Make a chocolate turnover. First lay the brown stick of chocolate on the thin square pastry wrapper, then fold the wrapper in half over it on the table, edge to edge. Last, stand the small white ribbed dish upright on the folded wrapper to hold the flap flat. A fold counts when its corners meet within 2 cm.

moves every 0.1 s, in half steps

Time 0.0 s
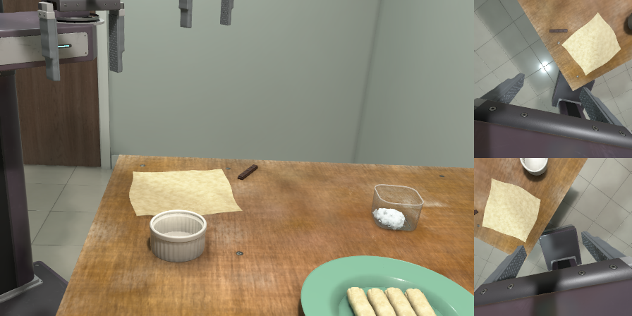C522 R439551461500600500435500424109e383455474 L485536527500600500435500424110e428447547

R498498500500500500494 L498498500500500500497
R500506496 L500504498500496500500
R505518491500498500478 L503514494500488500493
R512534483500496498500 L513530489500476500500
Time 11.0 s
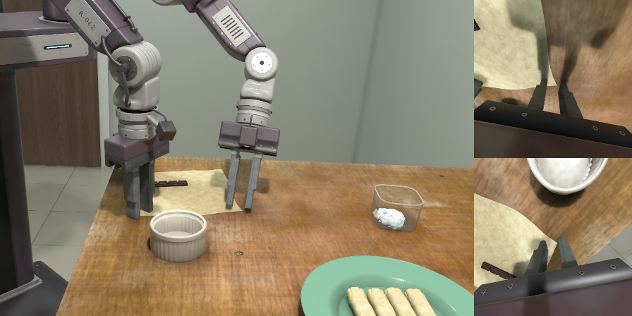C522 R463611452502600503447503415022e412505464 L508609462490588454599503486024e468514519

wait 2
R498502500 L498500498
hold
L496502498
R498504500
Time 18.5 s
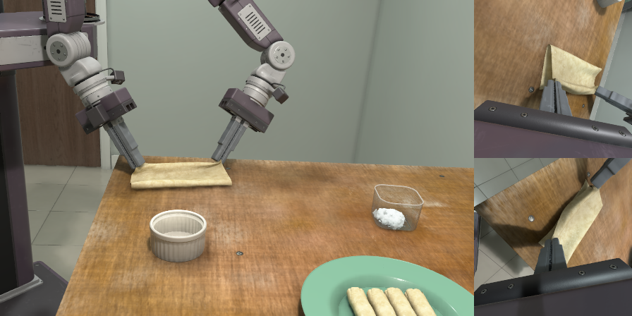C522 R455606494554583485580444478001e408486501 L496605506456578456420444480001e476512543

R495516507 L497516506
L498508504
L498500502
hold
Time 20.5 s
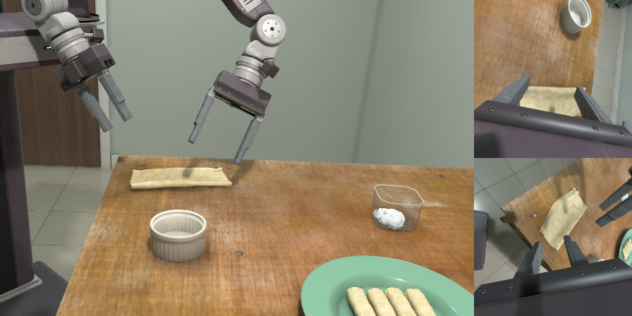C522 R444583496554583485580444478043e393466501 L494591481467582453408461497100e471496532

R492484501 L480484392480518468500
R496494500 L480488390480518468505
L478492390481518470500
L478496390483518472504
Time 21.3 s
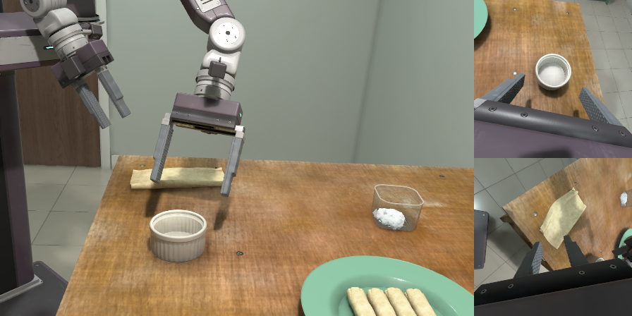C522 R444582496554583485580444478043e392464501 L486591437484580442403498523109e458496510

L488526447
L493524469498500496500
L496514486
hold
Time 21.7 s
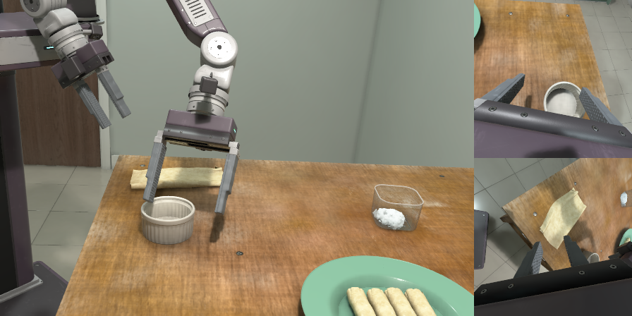C522 R444582496554583485580444478043e392464501 L484595431486579441403500524109e457502506

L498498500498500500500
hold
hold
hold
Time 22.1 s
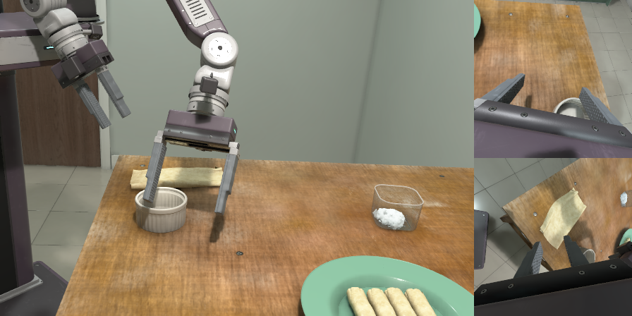C522 R444582496554583485580444478043e392464501 L484595431485579440403500524109e457503506

hold
L493496513
L487494530
L477490549
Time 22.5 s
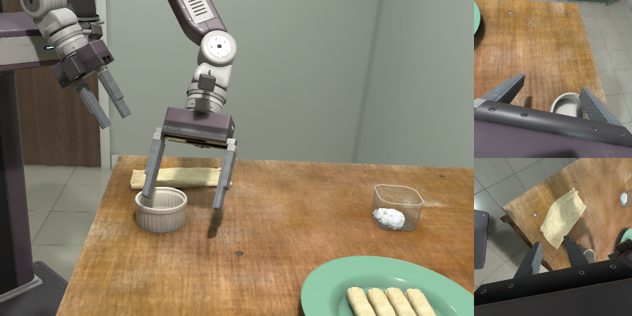C522 R444582496554583485580444478043e392464501 L483594434485579440403500524109e457499507

L471488566
L464486578
L462490579
L467510544
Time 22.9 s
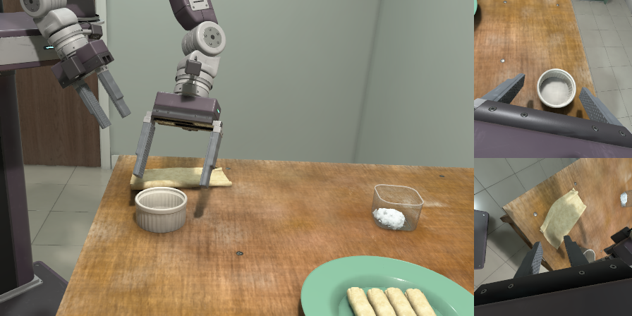C522 R444582496554583485580444478043e392464501 L476592450486578440403501523109e457487513

L476532503
L481546476
L486544467
L491536473
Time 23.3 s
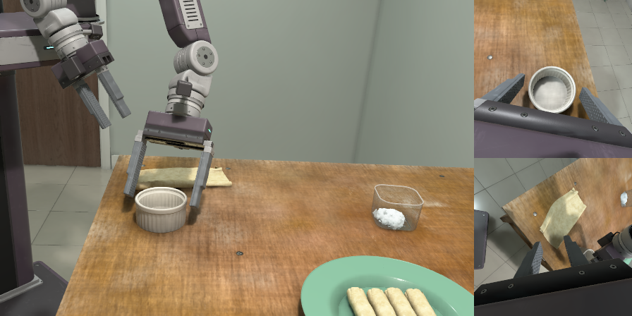C522 R444582496554583485580444478043e392464501 L473602445485579440403500524109e457493509

L492524481
L495512490
hold
hold
hold
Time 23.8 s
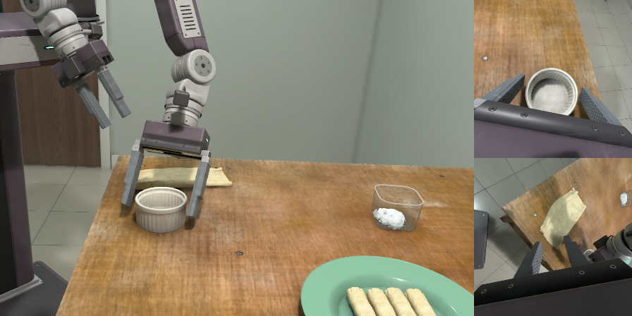C522 R444582496554583485580444478043e392464501 L473604443485579440403500524109e457497507

L498498500500500500471
hold
hold
hold
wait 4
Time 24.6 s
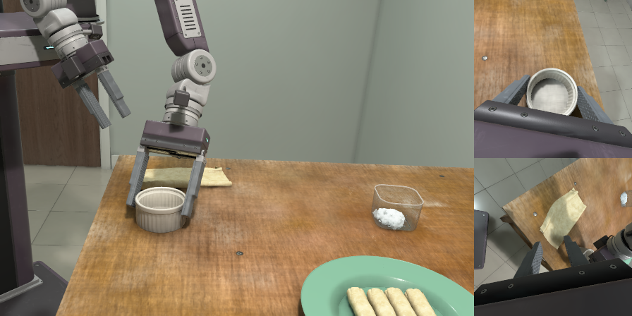C522 R444582496554583485580444478043e392464501 L473604443485579440403500524089e457497508

L498484502
L501468508
L507450523500504500500
L511440543500508500500
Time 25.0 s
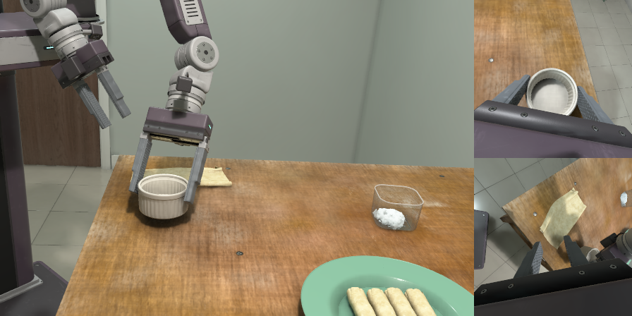C522 R444582496554583485580444478043e392464501 L474597447484579440403500525089e457492510

L520452572500514500500
L529474595500520500500
L534490607500524500500
L532498609500528500500
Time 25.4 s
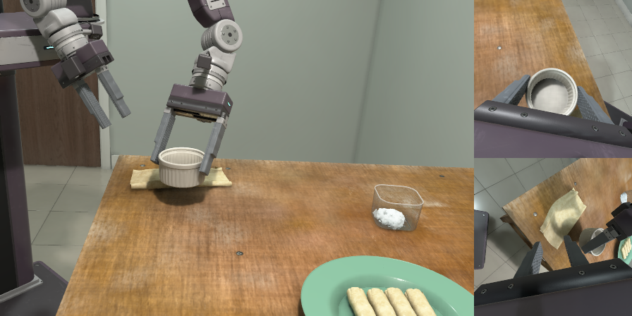C522 R444582496554583485580444478043e392464501 L480592467476579443408500539089e462487521

L532500611500528500500
L532502609502524500500
L529510597502518500500
L523522580502512500500
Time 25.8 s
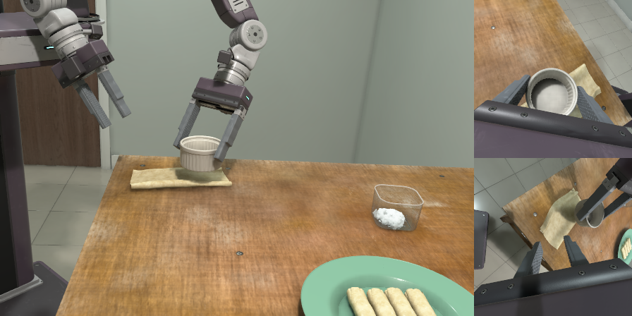C522 R444582496554583485580444478043e392464501 L486593486467579447415500552089e469490534

L514534553500506500500
L507540527500504498500
L501538512
L501530506
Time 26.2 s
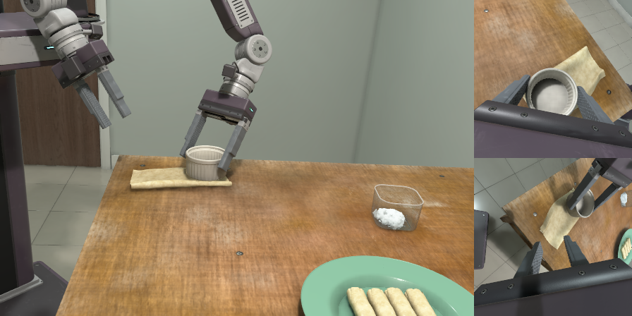C522 R444582496554583485580444478043e392464501 L488601493466579449417500556089e473498538

L498516504
hold
hold
hold
L498494500
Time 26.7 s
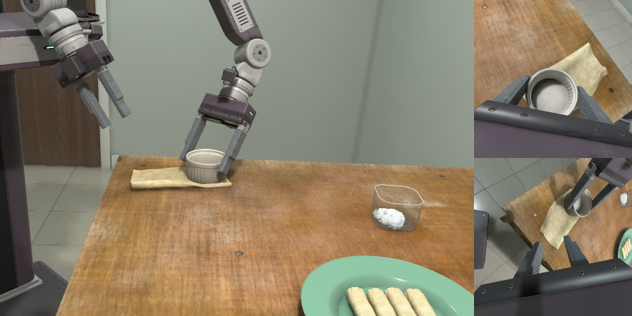C522 R444582496554583485580444478043e392464501 L488604494466579449417500555089e473499538

L500490502
L501492506
L503494510
L505496511
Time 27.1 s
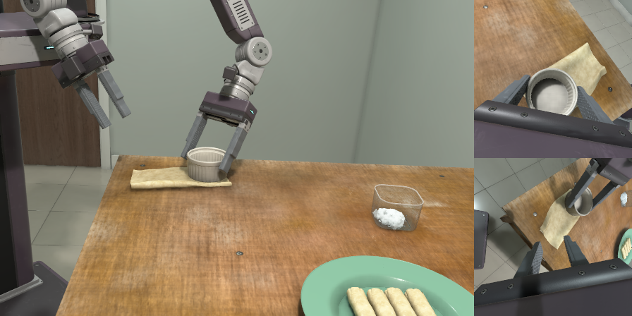C522 R444582496554583485580444478043e392464501 L489603495466579449417500555089e473499539

L505498511
L503498510
L501500506
L498502504
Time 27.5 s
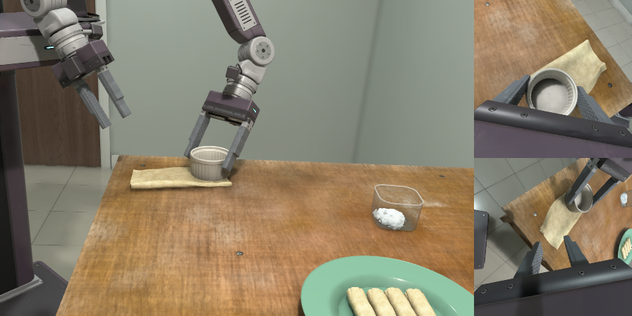C522 R444582496554583485580444478043e392464501 L490603497466579449417500555089e474500540

L498502502
L498500500
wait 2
L498498498500500500521
hold
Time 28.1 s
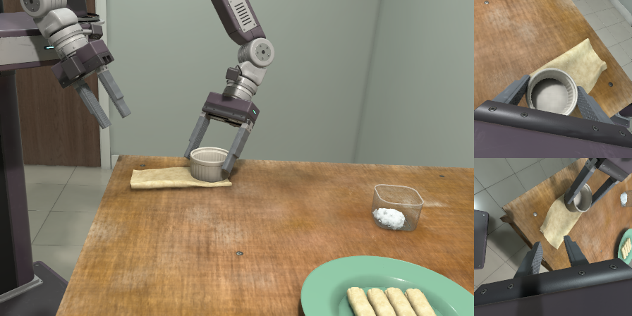C522 R444582496554583485580444478043e392464501 L490604497466579449417500555089e474500540

hold
hold
hold
hold
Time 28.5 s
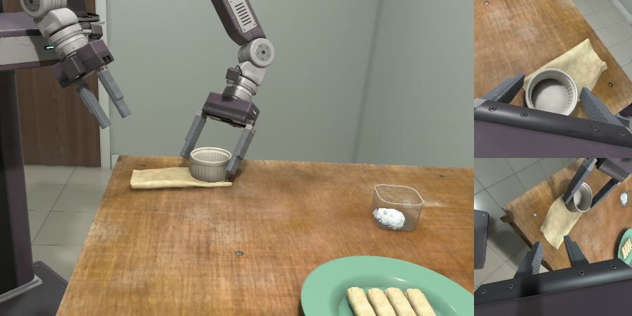C522 R444582496554583485580444478043e392464501 L490604497466579449417500555110e474500540

L500494504
L503486510
L508474515
L513462523
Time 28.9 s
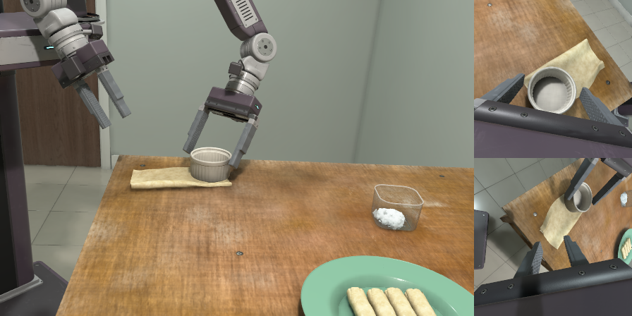C522 R444582496554583485580444478043e392464501 L492601499466579449417500555110e474499542

L519448530
L524438534
L524436534
L519440528
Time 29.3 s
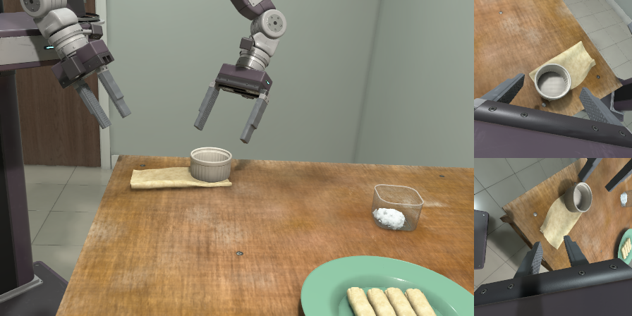C522 R444582496554583485580444478043e392464501 L497588507466579448417500555110e473492546

L514452521
L509466513
L507478507
hold
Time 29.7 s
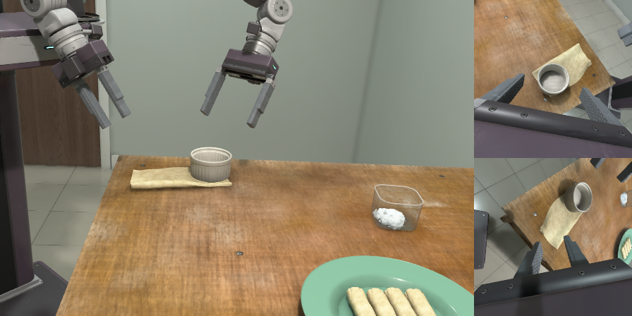C522 R444582496554583485580444478043e392464501 L500582509466579449417500555110e472489549

hold
hold
L496498500
hold
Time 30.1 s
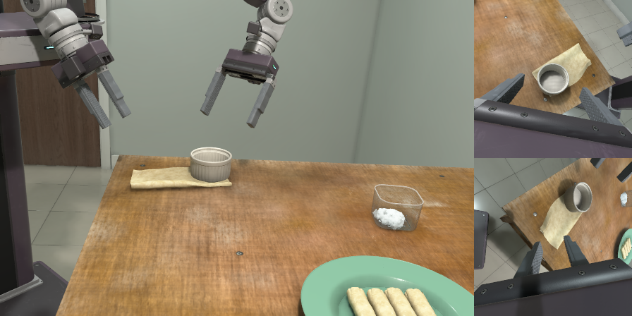C522 R444582496554583485580444478043e392464501 L499581509466579449417500555110e472489549

hold
hold
hold
hold
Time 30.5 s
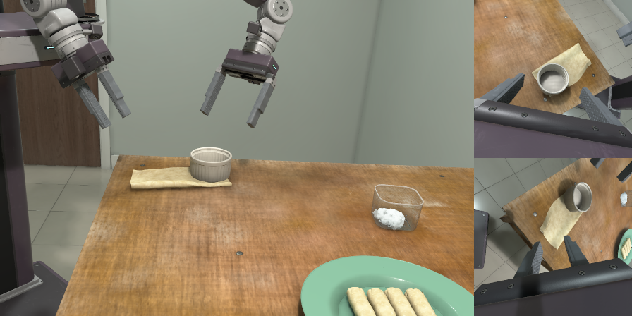C522 R444582496554583485580444478043e392464501 L499581510466579449417500555110e472489549

done
